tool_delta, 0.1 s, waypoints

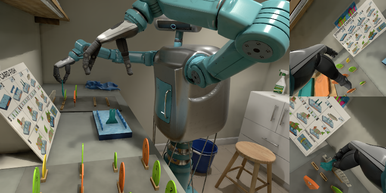R -437 238 993, -4 100 -3, -86 -5 -50, 0, tips 15 38 124, 24 53 126, 7 53 126. L -92 81 516, 0 100 0, 96 0 29, 96, tips 15 12 123, 21 -106 124, 4 -106 125. Base. Camera 399, 3 28 96, 100 -9 0

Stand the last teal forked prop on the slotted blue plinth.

R551502476500502464501t500504498i500496499m500498499 L499500500500500500500 B500500500
